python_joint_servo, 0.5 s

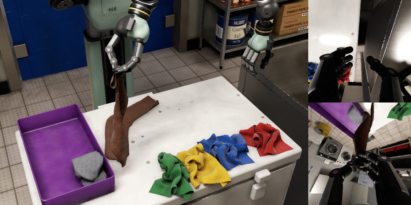R joints 140 -3 -146 69 -80 30 86, 675 -232 1224, 31 -55 -78, 66 71 -24, 0, tips 0 -6 143, 23 5 144, 0 12 147, -23 4 145. L joints 128 46 -135 94 -73 24 41, 556 369 1002, 0 1 -100, 0 100 1, 34, tips 0 26 145, 23 -25 147, 0 -25 147, -23 -25 147. Torso joints 715. Base. Camera 1524 -527 1780, -72 34 -60, 43 90 0
right.servo_j([2.440, -0.059, -2.545, 1.204, -1.398, 0.530, 1.493])
right.gripper.move(0.000)
right.move_thumb(0.000, -0.006, 0.143)
right.move_index(0.023, 0.005, 0.144)
right.move_middle(0.000, 0.012, 0.147)
right.move_ring(-0.023, 0.004, 0.145)
left.servo_j([2.238, 0.797, -2.361, 1.633, -1.272, 0.420, 0.713])
left.gripper.move(0.034)
left.move_thumb(0.000, 0.026, 0.145)
left.move_index(0.023, -0.025, 0.147)
left.move_middle(0.000, -0.025, 0.147)
left.move_ring(-0.023, -0.025, 0.147)
torso.move(0.715)
base.move(0.000, 0.000, 0.000)

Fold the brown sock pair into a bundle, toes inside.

right.servo_j([2.449, 0.006, -2.509, 1.296, -1.375, 0.481, 1.556])
right.move_thumb(0.000, -0.001, 0.141)
right.move_middle(0.000, 0.005, 0.144)
right.move_ring(-0.023, 0.005, 0.145)
left.move_thumb(0.000, 0.027, 0.145)
